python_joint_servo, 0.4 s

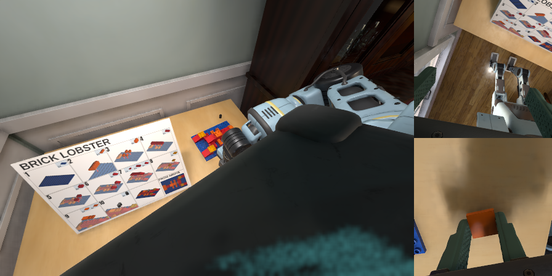R joints 93 60 -113 130 -125 67 -11, 306 -258 33, 1 1 -100, -100 0 -1, 31. L joints 11 140 44 84 -40 112 -150, 371 333 633, 0 0 -100, 0 -100 0, 110. Torso joints 448. Base. Head -35 54. Camera 149 -42 612, 48 -34 -81, -58 -82 0
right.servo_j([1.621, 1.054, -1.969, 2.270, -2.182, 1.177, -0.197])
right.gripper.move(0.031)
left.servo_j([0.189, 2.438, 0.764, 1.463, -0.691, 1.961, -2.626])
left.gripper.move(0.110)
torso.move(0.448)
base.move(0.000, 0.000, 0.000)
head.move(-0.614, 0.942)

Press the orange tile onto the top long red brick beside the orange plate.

right.servo_j([1.752, 1.195, -1.915, 2.106, -1.968, 1.043, -0.509])
right.gripper.move(0.000)
left.servo_j([0.190, 2.438, 0.765, 1.463, -0.691, 1.962, -2.626])
